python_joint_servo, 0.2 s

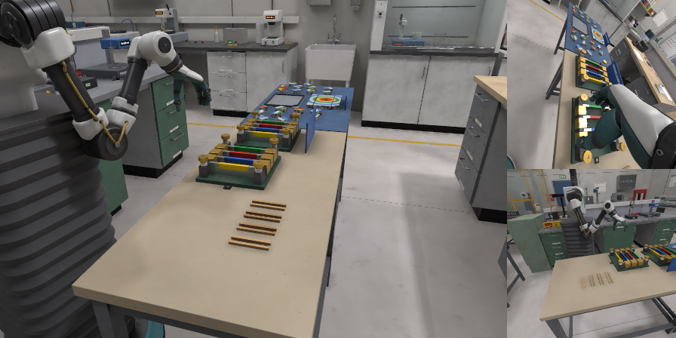R joints 11 4 134 -4 -108 11, 404 -266 1075, 1 -1 -100, 98 -22 1, 78, tips 14 1 124, 21 93 126, 4 93 125, -13 94 122, -28 95 107. Torso joints 459. Base. Camera -470 -1043 1381, 77 47 -43, 52 -86 -1
arm.servo_j([0.190, 0.077, 2.335, -0.075, -1.882, 0.184])
arm.gripper.move(0.078)
arm.move_thumb(0.014, 0.001, 0.124)
arm.move_index(0.021, 0.093, 0.126)
arm.move_middle(0.004, 0.093, 0.125)
arm.move_ring(-0.013, 0.094, 0.122)
arm.move_little(-0.028, 0.095, 0.107)
torso.move(0.459)
base.move(0.000, 0.000, 0.000)

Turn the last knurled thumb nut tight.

arm.servo_j([0.187, 0.115, 2.394, 0.005, -1.941, 0.179])
arm.move_thumb(0.015, 0.000, 0.124)
arm.move_index(0.021, 0.094, 0.126)
arm.move_middle(0.005, 0.094, 0.125)
arm.move_ring(-0.013, 0.094, 0.121)
arm.move_little(-0.028, 0.095, 0.108)
base.move(0.000, 0.000, 0.001)
